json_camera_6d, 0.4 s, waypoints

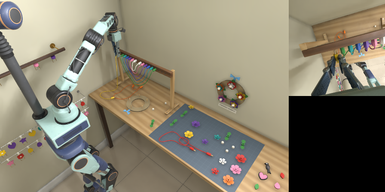R -208 -322 1603, 7 76 65, 72 41 -56, 14. Base. Camera 1123, -7 -76 -65
{"arm": {"position": [-0.208, -0.322, 1.603], "rotation": [0.691, -0.508, 0.515, 0.720, 0.413, -0.558], "gripper": 0.014}, "base": [0.000, 0.000, 0.000]}

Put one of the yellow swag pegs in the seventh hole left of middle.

{"arm": {"position": [-0.199, -0.328, 1.609], "rotation": [0.690, -0.508, 0.515, 0.720, 0.413, -0.558], "gripper": 0.000}, "base": [0.000, 0.000, 0.000]}
